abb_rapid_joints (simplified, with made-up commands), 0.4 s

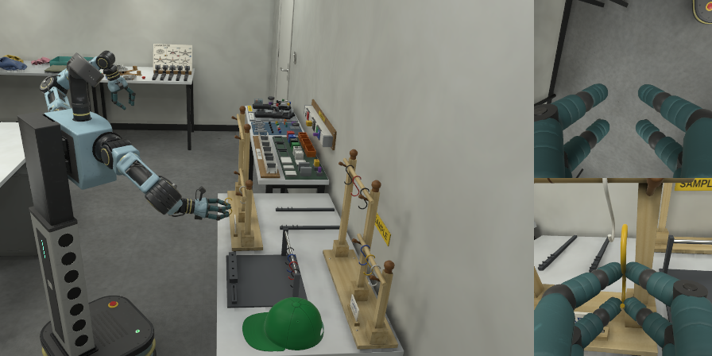R joints -1 80 -51 130 142 84 29, 427 -412 162, 84 -52 -17, -53 -85 0, 0, tips 19 -7 130, 19 9 131, -19 8 131, -19 -8 131. L joints 145 75 -101 124 113 -101 39, 373 269 453, 34 -7 -94, -92 21 -34, 25, tips 18 21 131, 19 -21 131, -19 -21 131, -19 20 131. Torso joints 703. Base. Camera -606 -1681 1060, 64 65 -42, 73 -69 5
T_ROB_R: MoveAbsJ [-1.1,80.2,-51.0,130.1,142.1,84.4,28.8], v10, fine, tool0;
T_ROB_R: g_MoveTo 0.0;
T_ROB_R: Set_thumb [18.6,-7.0,130.5];
T_ROB_R: Set_index [18.6,8.8,130.9];
T_ROB_R: Set_middle [-18.6,7.7,130.8];
T_ROB_R: Set_ring [-18.6,-8.2,130.7];
T_ROB_L: MoveAbsJ [144.5,75.2,-100.6,123.8,113.2,-100.9,39.1], v10, fine, tool0;
T_ROB_L: g_MoveTo 25.2;
T_ROB_L: Set_thumb [18.5,20.5,130.9];
T_ROB_L: Set_index [18.6,-20.9,131.3];
T_ROB_L: Set_middle [-18.6,-20.5,130.8];
T_ROB_L: Set_ring [-18.6,20.2,130.7];
Set_torso [703.1];
Set_base [0.0,0.0,0.0];

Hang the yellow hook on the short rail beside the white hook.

T_ROB_R: MoveAbsJ [13.8,63.9,-48.2,130.3,149.9,92.2,6.6], v300, fine, tool0;
T_ROB_R: Set_thumb [18.6,-3.0,128.6];
T_ROB_R: Set_index [18.6,0.7,126.9];
T_ROB_R: Set_middle [-18.6,0.6,127.8];
T_ROB_R: Set_ring [-18.6,-1.4,127.7];
T_ROB_L: MoveAbsJ [144.6,75.2,-100.5,123.8,113.3,-100.9,39.1], v10, fine, tool0;
T_ROB_L: g_MoveTo 25.6;
T_ROB_L: Set_thumb [18.5,20.3,131.0];
T_ROB_L: Set_index [18.6,-21.0,131.2];
T_ROB_L: Set_middle [-18.6,-20.7,130.8];
T_ROB_L: Set_ring [-18.6,20.0,130.7];
Set_base [0.1,-0.1,0.0];
